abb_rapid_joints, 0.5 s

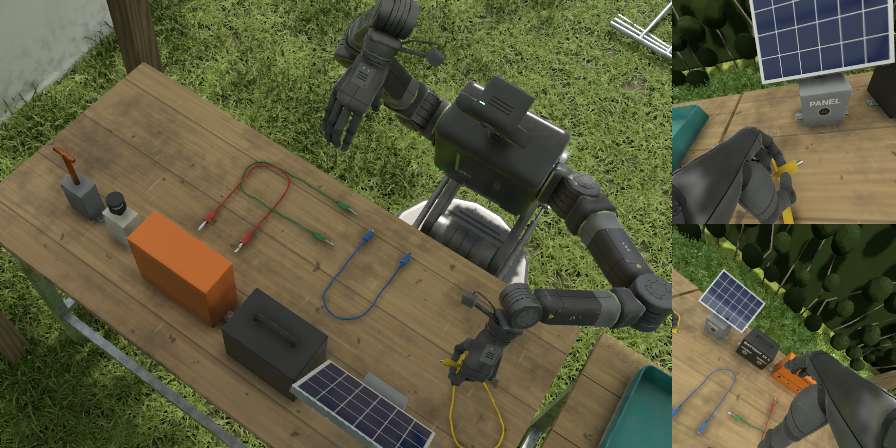R joints 167 22 -84 50 -82 115 -149, 467 -191 453, 0 0 -100, 100 0 0, 96, tips 15 -12 123, 21 106 124, 4 106 125, -13 107 122, -28 104 102. L joints 126 50 -92 100 80 -73 81, 619 193 73, 4 -38 -92, -93 -34 11, 2, tips 18 -35 106, 18 -57 109, 6 -45 62, -10 -43 56, -22 -42 51. Torso joints 109. Base. Camera 1236 212 1527, -45 -25 -86, -57 82 6
T_ROB_R: MoveAbsJ [167.2,22.4,-83.9,50.3,-82.1,115.3,-149.1], vmax, fine, tool0;
T_ROB_R: g_MoveTo 96.0;
T_ROB_R: Set_thumb [14.9,-12.0,123.1];
T_ROB_R: Set_index [21.1,105.6,124.2];
T_ROB_R: Set_middle [3.9,106.3,125.3];
T_ROB_R: Set_ring [-12.5,106.7,121.6];
T_ROB_R: Set_little [-28.2,104.3,102.2];
T_ROB_L: MoveAbsJ [126.1,50.2,-91.9,100.1,79.9,-72.9,81.1], vmax, fine, tool0;
T_ROB_L: g_MoveTo 1.7;
T_ROB_L: Set_thumb [18.2,-34.5,106.2];
T_ROB_L: Set_index [18.3,-57.1,108.5];
T_ROB_L: Set_middle [6.1,-45.4,62.4];
T_ROB_L: Set_ring [-9.7,-43.4,55.6];
T_ROB_L: Set_little [-21.9,-41.6,50.6];
Set_torso [108.6];
Set_base [0.0,0.0,0.0];

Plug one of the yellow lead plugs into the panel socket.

T_ROB_R: MoveAbsJ [167.1,22.5,-83.8,50.6,-82.0,115.2,-149.0], vmax, fine, tool0;
T_ROB_L: MoveAbsJ [127.9,33.4,-96.7,94.5,72.7,-89.8,122.8], vmax, fine, tool0;
T_ROB_L: g_MoveTo 0.0;
T_ROB_L: Set_thumb [20.9,-57.3,90.1];
T_ROB_L: Set_index [24.6,-33.9,89.5];
T_ROB_L: Set_middle [6.1,-45.5,62.4];
T_ROB_L: Set_ring [-9.8,-43.7,55.4];
T_ROB_L: Set_little [-21.5,-41.6,50.6];
Set_base [0.0,-0.1,0.0];
